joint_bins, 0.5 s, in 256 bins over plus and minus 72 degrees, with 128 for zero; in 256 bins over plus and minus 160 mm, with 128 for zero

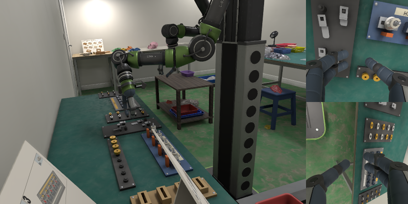R joints -10 -46 143 0 -108 2, 224 -198 189, 47 7 -88, 87 12 48, 26, tips 0 -22 145, 12 21 147, -12 21 147. L joints -25 15 75 -37 -108 -70, 507 91 93, -2 0 -100, -2 100 0, 31, tips 0 24 145, 12 -24 146, -12 -24 146. Torso joints 771. Base. Camera 706 1006 450, -30 -90 -31, -94 33 -6

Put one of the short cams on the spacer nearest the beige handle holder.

128 128 128 128 128 128 52 128 128 128 128 128 128 128 128 128 117 146 90 134 143 146 45 128 127 128 128 129 128 128 129 128 128 128 128 128
